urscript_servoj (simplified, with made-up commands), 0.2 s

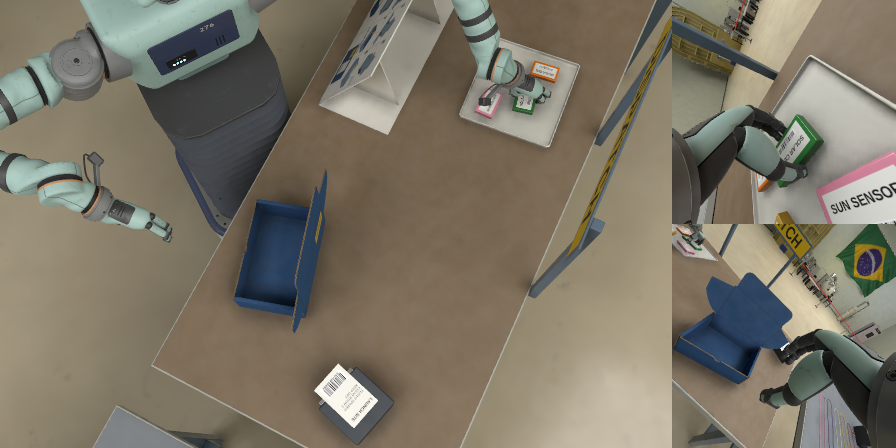R joints 80 103 -55 129 119 -55 24, 428 -240 1114, 11 9 -99, 76 64 14, 50, tips 13 8 104, 17 70 105, 4 71 105. L joints 75 85 -120 76 63 -39 98, 433 660 797, -18 18 -97, -69 -72 0, 47, tips 13 -9 105, 18 -69 105, 3 -69 105. Torso joints 241. Base. Camera 988 -50 2422, -29 9 -95, 47 88 -6
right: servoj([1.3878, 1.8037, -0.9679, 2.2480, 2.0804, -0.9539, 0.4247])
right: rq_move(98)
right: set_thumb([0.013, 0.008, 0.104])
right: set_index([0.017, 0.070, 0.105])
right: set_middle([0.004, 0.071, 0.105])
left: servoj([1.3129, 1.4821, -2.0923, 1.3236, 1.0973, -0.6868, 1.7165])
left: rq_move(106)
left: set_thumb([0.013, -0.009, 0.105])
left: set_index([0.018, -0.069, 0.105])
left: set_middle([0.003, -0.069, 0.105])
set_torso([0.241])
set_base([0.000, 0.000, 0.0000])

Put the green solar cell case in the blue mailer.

right: rq_move(97)
right: set_middle([0.004, 0.070, 0.105])
left: servoj([1.3175, 1.4855, -2.0920, 1.3286, 1.1027, -0.6918, 1.7119])
left: rq_move(156)
left: set_thumb([0.013, -0.020, 0.104])
left: set_index([0.018, -0.064, 0.105])
left: set_middle([0.004, -0.067, 0.105])
set_base([0.000, 0.000, -0.0004])
